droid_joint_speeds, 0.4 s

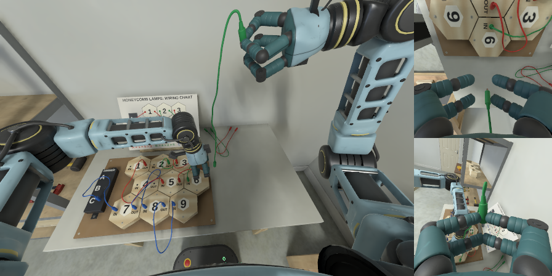R joints 59 31 -5 118 96 -88 69, 425 -92 582, 29 91 -30, 93 -20 30, 5, tips 19 -10 108, 19 11 108, -19 5 107, -19 -5 107. L joints 88 25 -96 106 -92 70 81, 408 -19 195, 0 -23 -97, 100 0 0, 23, tips 19 20 109, 19 -19 109, -19 -20 109, -19 20 109. Torso joints 772. Base. Head -5 48. Camera 133 -8 671, 67 -6 -74, -9 -100 0

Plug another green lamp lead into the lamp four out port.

[0.00, 0.00, 0.00, 0.00, 0.00, 0.00, 0.00, 1.00, 0.000, 0.000, 0.000, 0.003, 0.000, 0.000, 0.000, 0.000, 0.000, 0.000, 0.000, 0.000, -0.01, -0.11, 0.01, -0.14, 0.01, 0.01, -0.03, 0.79, 0.000, 0.000, 0.000, 0.000, 0.000, 0.000, 0.000, 0.000, 0.000, 0.000, 0.000, 0.000, 0.000, 0.000, 0.000, 0.000, 0.00, 0.00]
